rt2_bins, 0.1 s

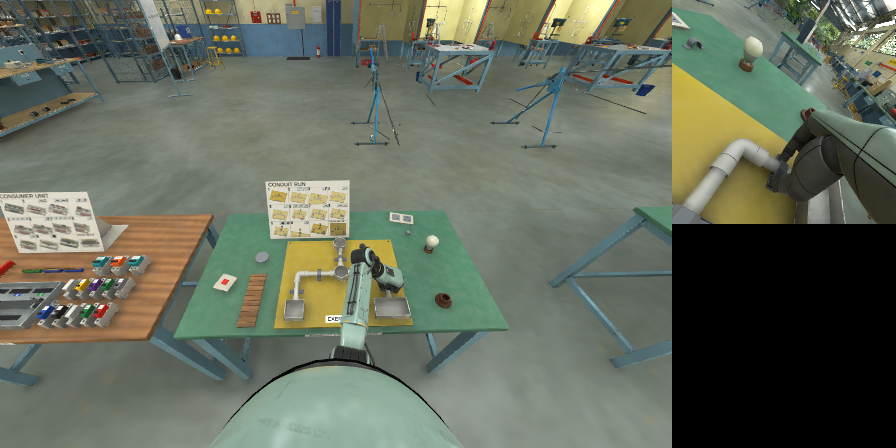R 599 -220 26, 0 -1 -100, -1 -100 1, 9, tips 20 37 148, 21 76 150, 8 54 75, -14 51 68. Base. Head 0 45. Camera 109 1 891, 71 0 -71, 0 -100 0

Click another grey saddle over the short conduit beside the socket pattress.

0 128 128 130 128 128 128 255 127 124 129 128 132 129 128 128 128 128 128 128 128 128 128 128 128
